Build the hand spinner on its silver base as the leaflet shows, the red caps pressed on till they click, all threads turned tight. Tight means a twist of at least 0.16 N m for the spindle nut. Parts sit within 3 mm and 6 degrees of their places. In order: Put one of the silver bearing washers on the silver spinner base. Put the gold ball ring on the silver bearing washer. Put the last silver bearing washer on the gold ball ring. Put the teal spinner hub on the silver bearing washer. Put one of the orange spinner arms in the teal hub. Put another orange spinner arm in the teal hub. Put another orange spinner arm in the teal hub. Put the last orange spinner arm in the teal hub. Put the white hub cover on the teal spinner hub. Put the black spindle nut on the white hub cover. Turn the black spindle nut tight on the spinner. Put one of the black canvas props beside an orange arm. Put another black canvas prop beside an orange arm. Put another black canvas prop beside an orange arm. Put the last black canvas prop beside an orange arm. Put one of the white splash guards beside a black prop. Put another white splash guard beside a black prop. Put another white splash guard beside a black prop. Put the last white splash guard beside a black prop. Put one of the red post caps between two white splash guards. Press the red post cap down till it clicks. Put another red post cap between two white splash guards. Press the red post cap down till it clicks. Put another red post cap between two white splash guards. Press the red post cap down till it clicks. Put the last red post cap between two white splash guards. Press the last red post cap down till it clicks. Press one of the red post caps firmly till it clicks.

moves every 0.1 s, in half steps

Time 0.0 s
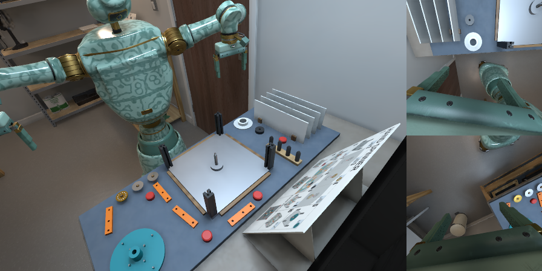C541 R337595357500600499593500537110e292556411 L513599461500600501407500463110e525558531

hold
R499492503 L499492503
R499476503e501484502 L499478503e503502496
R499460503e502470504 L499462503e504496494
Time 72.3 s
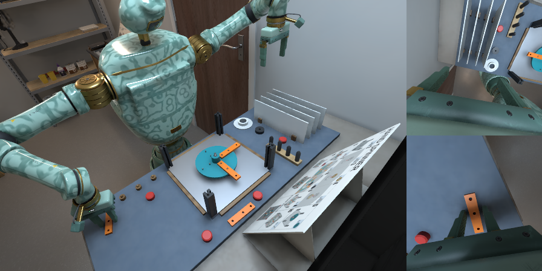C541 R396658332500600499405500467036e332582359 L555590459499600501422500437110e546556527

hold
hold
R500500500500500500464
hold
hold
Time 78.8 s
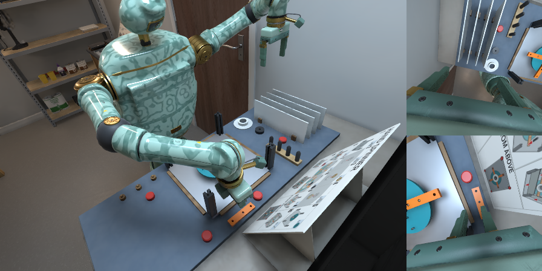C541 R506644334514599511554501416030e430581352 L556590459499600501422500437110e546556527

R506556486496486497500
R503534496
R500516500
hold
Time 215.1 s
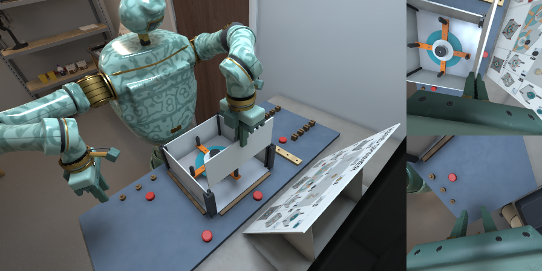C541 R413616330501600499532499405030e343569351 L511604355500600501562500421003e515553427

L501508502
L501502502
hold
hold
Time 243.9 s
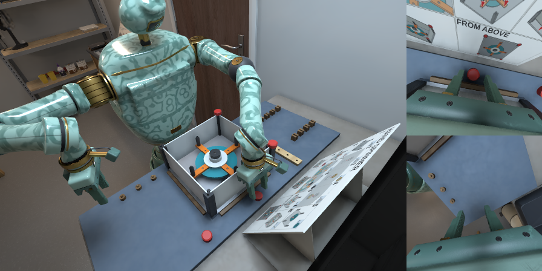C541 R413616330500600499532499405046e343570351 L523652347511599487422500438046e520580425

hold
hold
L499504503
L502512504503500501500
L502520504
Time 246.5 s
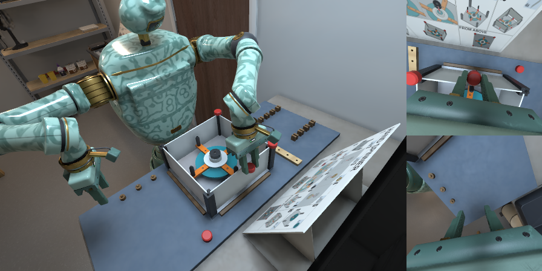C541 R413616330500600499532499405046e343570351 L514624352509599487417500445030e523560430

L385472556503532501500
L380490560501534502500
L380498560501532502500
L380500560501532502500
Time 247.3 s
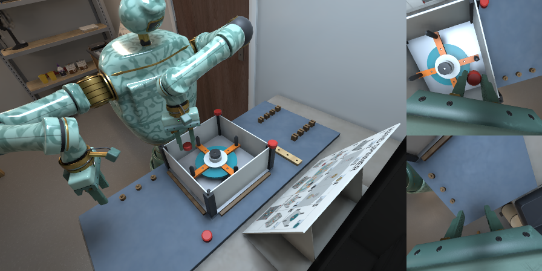C541 R413616330500600499532499405046e343570351 L465620376502599485401501488030e517550430

L386500558501532502500
L393500554503528501500
L414504544500522500500
L446510526500514500500
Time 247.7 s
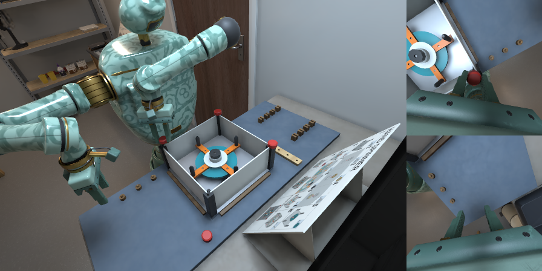C541 R412616330500600499532499405046e343570351 L444620386500599485400501508030e507548426

L475516512501508502500
L491520504
L499516503
L501510502
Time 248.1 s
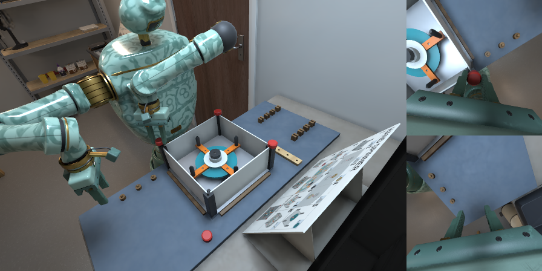C541 R413616330500600499532499405046e343570351 L440624388498599485401500511030e505550424

hold
L500500500
hold
hold
L500504500
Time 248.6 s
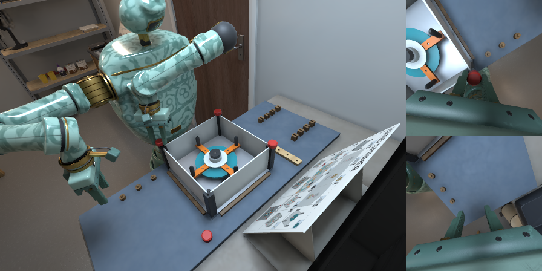C541 R412616330500600499532499405046e343570351 L440625388498599485401500511030e505551424

L500508500
L500508500
L498508501
L498510501
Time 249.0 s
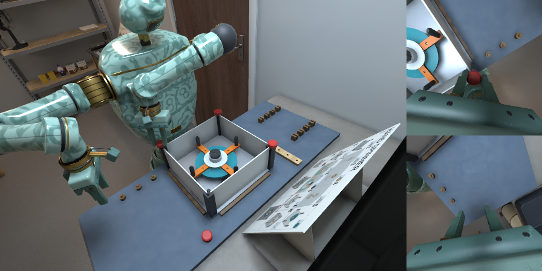C541 R413616330500600499532499405046e343570351 L440627388498599485401500511030e505552423

L500508500
L501504502
hold
hold
L501500502500500500510
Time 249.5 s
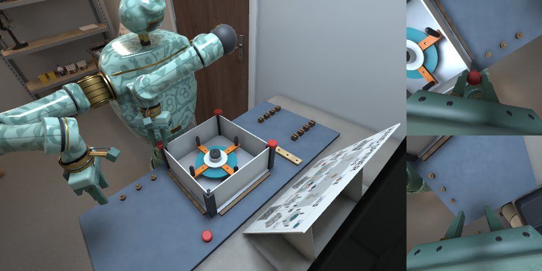C541 R412616330500600499532499405046e343570351 L440628388498599485401500511030e505552423

hold
hold
hold
L498496501
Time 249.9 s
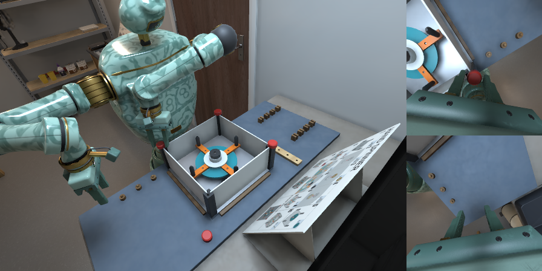C541 R413616330500600499532499405046e343570351 L440628388498599485401500511040e505552423

L498482501502500499500
L501470502508500498500
L502472504516500497500
L500484504521500497500
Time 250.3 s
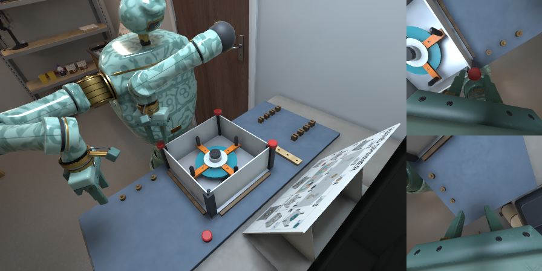C541 R413616330500600499532499405046e343570351 L441623388500600493401501511040e504550424

L499498503517500498500
L499506503511500499500
L499506503506500499500
hold
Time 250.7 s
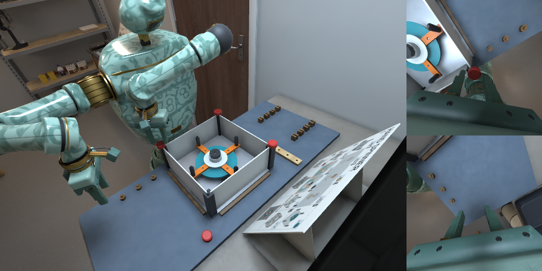C541 R413616330500600499532499405046e343570351 L440624388501600501401500511040e502551422

hold
L501500502500500500460
hold
hold
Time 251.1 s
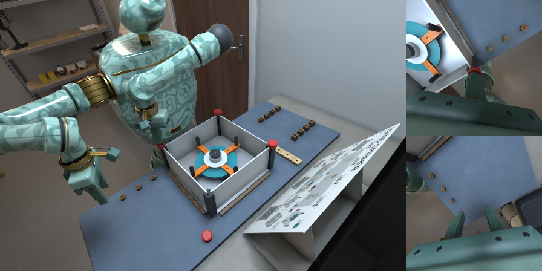C541 R413616330500600499532499405046e343570351 L441624388501600501401500511000e502551422

hold
hold
L500504500
L500508500
L500508500
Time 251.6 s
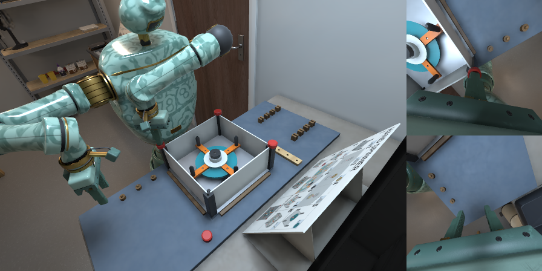C541 R413616330500600499532499405046e343570351 L440625388500600501401500511000e501552422

L500506500
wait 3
L501512502
L501516502
L501520502500500500500
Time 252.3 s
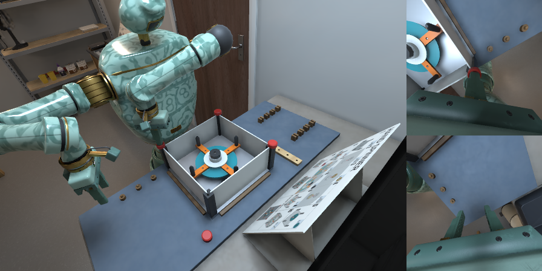C541 R412616331500600499532499405046e343569351 L440625388500600500401500511000e502552422

L501522502
L500522500
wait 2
L500516500
L500510500
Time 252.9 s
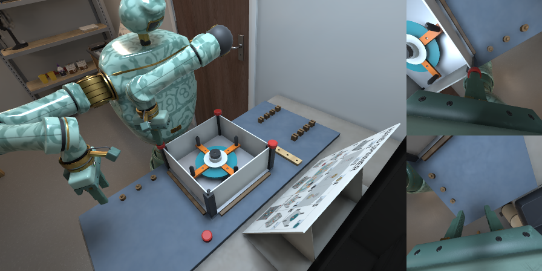C541 R413616331500600499532499405046e343570351 L440625388500600500401500511000e502552422

L500500500
L500492500
L500490500
hold
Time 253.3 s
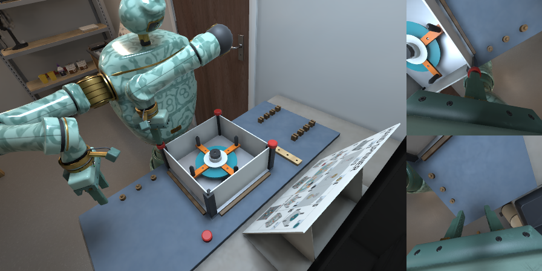C541 R412616330500600499532499405046e343570351 L440624388500600501401500511000e502551422

hold
hold
L506484504500492500540
L516468510500480500540
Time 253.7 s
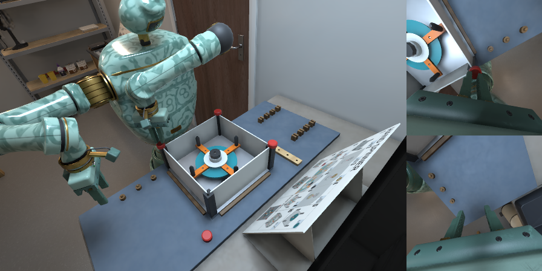C541 R412616330500600499532499405046e343570351 L441622388500600500400500507028e502551423

L534464519500456500534e539484521
L553472527500434500500
L564484531500420500500
L568494534500416500500
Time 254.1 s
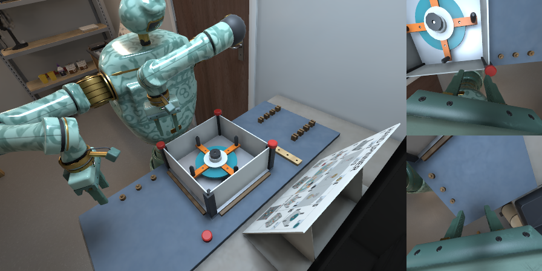C541 R413616330500600499532499405046e343569351 L453617394500600500409500459046e512548428

L568500536500414500500
L568500536502412499500
L569500533502412499500
L568500534500414500500
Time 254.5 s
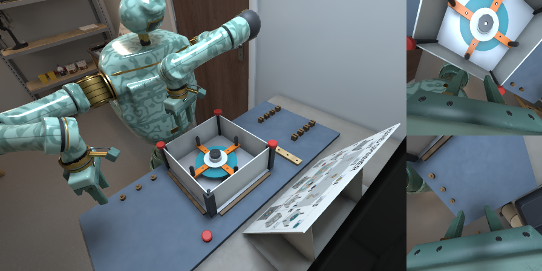C541 R413616330500600499532499405046e343570351 L467617401500600500451500413046e526548437

L568500534500414500500
L568500536502412499500
L568500534502412499500
L568498534500414500500
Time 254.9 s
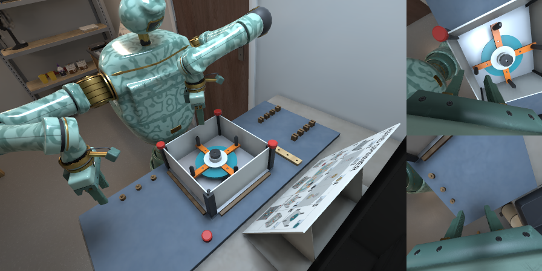C541 R413616330500600499532499405046e343570351 L481617409500600500513500401046e538549449

L568498534500414500500
R503500501 L568500536502414499500
R511500499500498500500 L569500533502412499500
R524500495500496500500 L569498533500414500500
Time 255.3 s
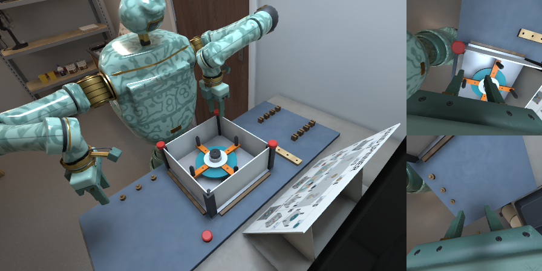C541 R414616330500600499533499405046e344569350 L496617416500600501569501428046e547551463

R554498487499492498500 L568498534500414500500
R583498482499488498500 L568500534502414499500
R605502478500484500500e596472460 L569500533502414499500
R613508476500482500500e608472466 L570500535502412499500
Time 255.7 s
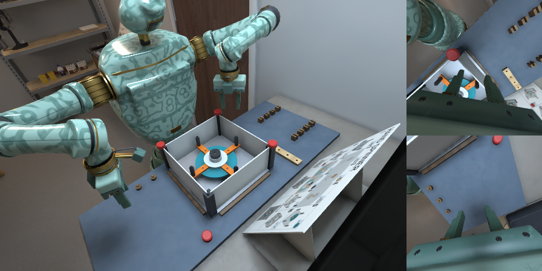C541 R432616326500600499541499409046e359565344 L510617423499600501599501483046e553555479

R617528476500482500500e615490471 L568500536499414498500
R617554475499482498500e615516475 L566500535499414498500
R617576475499482498500 L567498532500414500500
R617586475497484499500 L568498534502414499500
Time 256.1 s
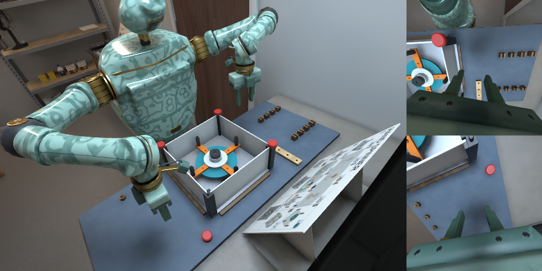C541 R457628321500600500553500415046e384566339 L525617430499600500589501545046e555559494

R615592475497484499500 L568500536502414499500
R609590476498484496500 L568500534500414500500
R584580481498486496500 L568500534500414500500
R558564487497490499500 L568498534502414499500
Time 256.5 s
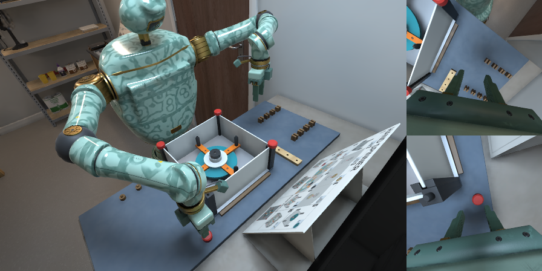C541 R477646317500600500561500421046e408577341 L539617438499600500545500589046e555564507

R530542492 L568498534502414499500
R512522497 L566498535502414499500
R501508497 L562500532502420499500
R497504499499500498500 L555500527499430498500e491506527
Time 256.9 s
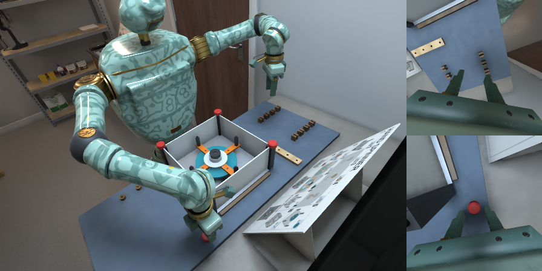C541 R480651316500600499562499422046e414581343 L553617444499600501486499599046e554568515

L538500519499452498500
L519498511499474498500
L507498505502488499500
hold
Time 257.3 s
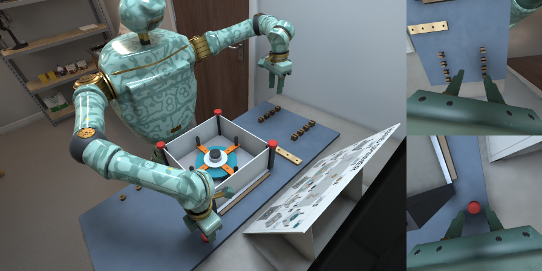C541 R480651316501600499562499422046e414581343 L557617447499600501467499594046e553568518

R500498500
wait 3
L497500499
hold
L497498499
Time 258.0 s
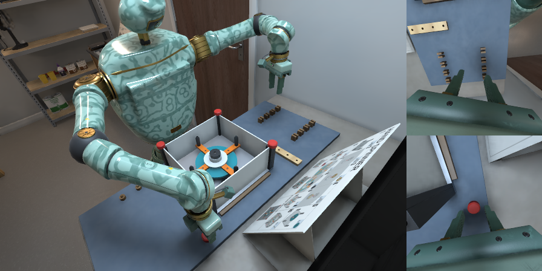C541 R480651316501600499562499422046e414581343 L557617446499600501468499595046e553568518

hold
hold
hold
R499504503
R499510503
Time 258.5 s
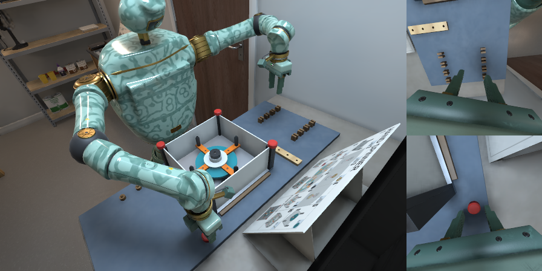C541 R480652316501600499562499422046e414582343 L557617446499600501468499595046e553568518

R498516501
R498522501
R498526501
R500524500
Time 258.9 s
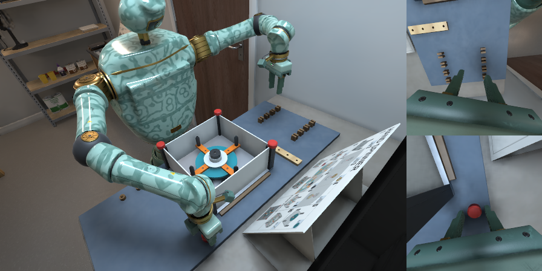C541 R480657316501600499562499422046e414584344 L557617446499600501468499595046e553568518

R500514500
hold
hold
hold
R498498501500498500460
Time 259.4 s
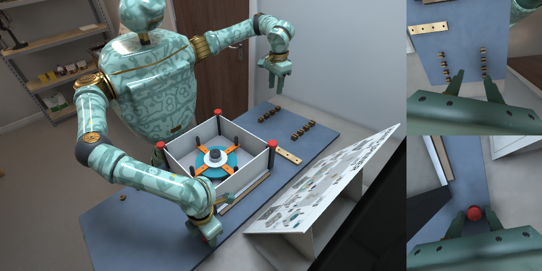C541 R480658316501600499562499422046e414585344 L557617446499600501468499595046e553568518

R500498500500498500460
R500498500500500500460
R498500501500500500490
R498490501500500500490
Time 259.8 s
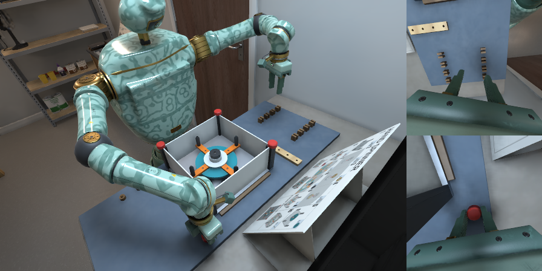C541 R480658316501600499563499422031e414585344 L557617446499600501468499595046e553568518

R500474500500500500490
R500450500
R498422501
R499404503
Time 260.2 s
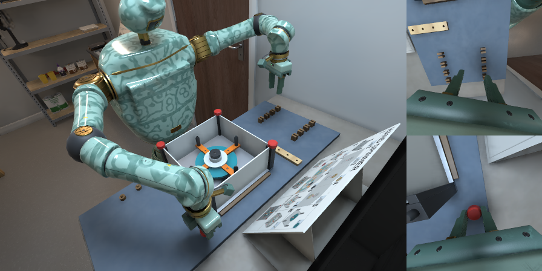C541 R480645316501600499563499422031e413579343 L557617446499600501468499595046e553568518

R501398506
R504402522
R514406551
R518426569
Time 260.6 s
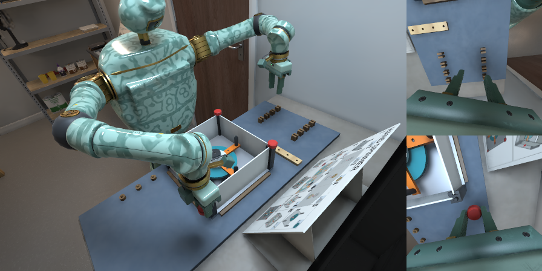C541 R482625323501600499563498422031e412567343 L557617446499600501468499595046e553568518

R518454574
R514482556
R508498530
R503506510
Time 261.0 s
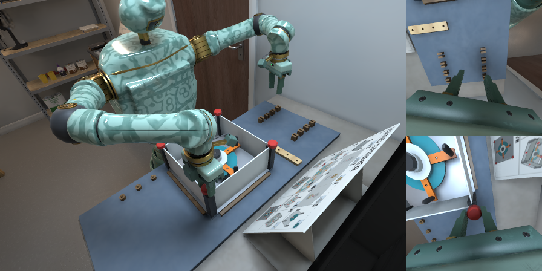C541 R484622333501600499563499422031e412564344 L557617446499600501468499595046e553568518

R499510503
R500508500
R500504500
hold
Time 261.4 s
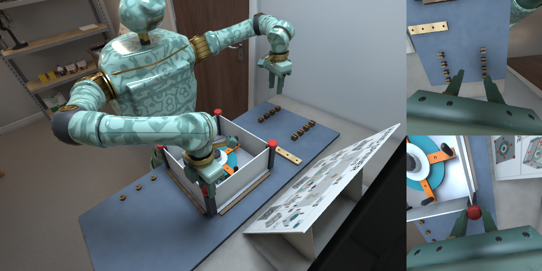C541 R484623333501600499563499422031e412564344 L557617446499600501468499595046e553568518

R498500501
hold
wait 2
R500504500502502499500
R500508500
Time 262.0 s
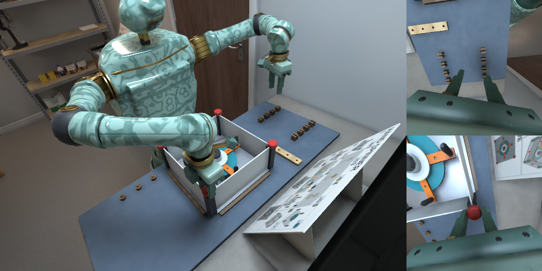C541 R484624333501600500562499422031e412565344 L557617446499600501468499595046e553568518

R498510501
R498510501499500498500
R498510501
R498508501
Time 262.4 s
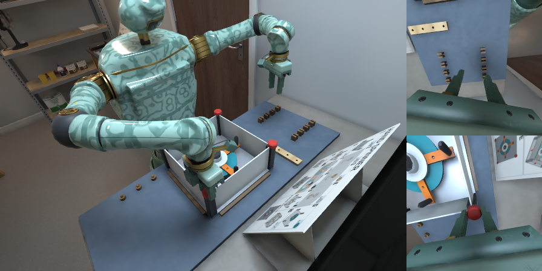C541 R484626333502600500562499422031e412566344 L557617446499600501468499595046e553568518

R500504500
hold
hold
R498500501
R498500501500500500510
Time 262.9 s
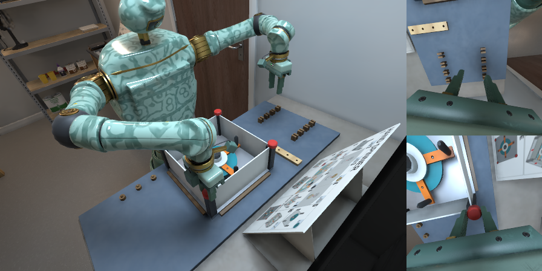C541 R484627333502600500562499422031e412567343 L557617446499600501468499595046e553568518

R498500501500500500509
hold
hold
R500496500
R500488500
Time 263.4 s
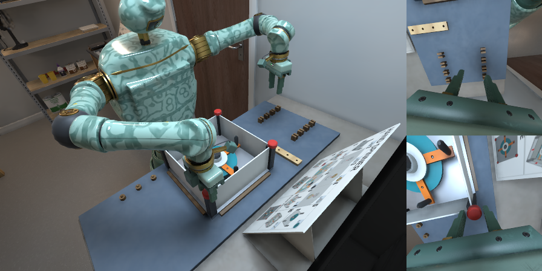C541 R484627333502600500562499422040e412567343 L557617446499600501468499595046e553568518

R498478501
R498476501
R500482500
R500490500
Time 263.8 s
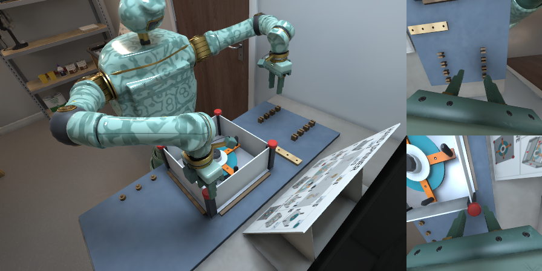C541 R484623333502600500562499422040e412564344 L557617446499600501468499595046e553568518

hold
hold
hold
R498498501500500500460
hold
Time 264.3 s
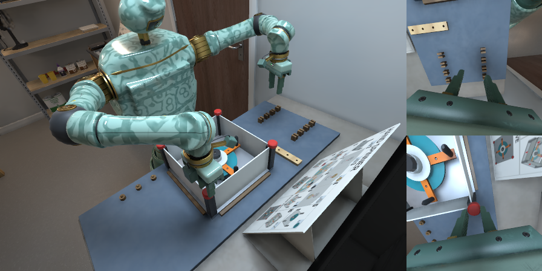C541 R484622333502600500562499422013e412564344 L557617446499600501468499595046e553568518

hold
hold
R500502500
R500506500
R501508502
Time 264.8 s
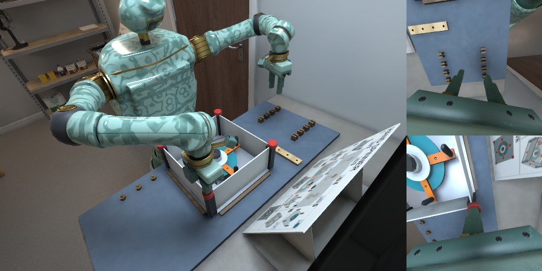C541 R484623333502600500562499422000e412565344 L557617446499600501468499595046e553568518

R499508503
R498506501
hold
L500500500
hold
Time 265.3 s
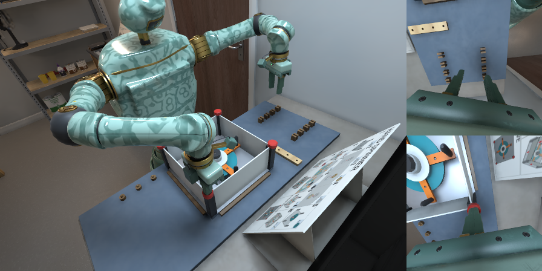C541 R484624333502600500562499422000e412565344 L557617446499600501468499595046e553568518

hold
R498514501
R498520501
R498526501
R498528501
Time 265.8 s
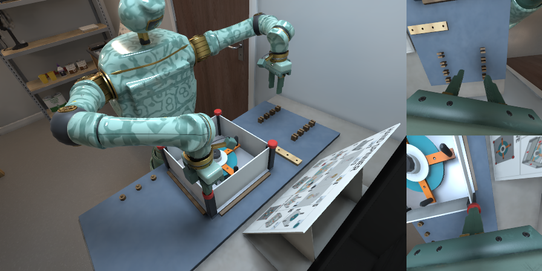C541 R484624333502600499562498422000e412565344 L557617447500600501468499595046e553568518

R498528501
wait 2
R498522501
R498514501
R498502501
